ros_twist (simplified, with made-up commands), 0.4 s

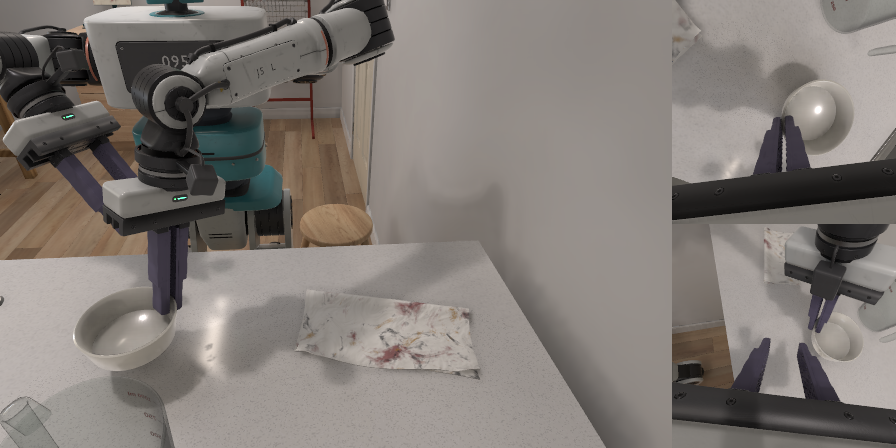R 467 -7 133, 32 56 -77, 92 -39 10, 42. L 571 48 67, 17 -17 -97, 69 -69 24, 6. Camera 986 234 453, -83 7 -55, 8 100 1

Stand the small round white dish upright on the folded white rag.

right_twist: {linear: {x: 0.000, y: 0.000, z: 0.000}, angular: {x: 0.00, y: 0.00, z: 0.00}}
right_gripper: {position: 0.042}
left_twist: {linear: {x: -0.011, y: 0.160, z: 0.025}, angular: {x: 0.00, y: 0.00, z: 0.00}}
left_gripper: {position: 0.000}
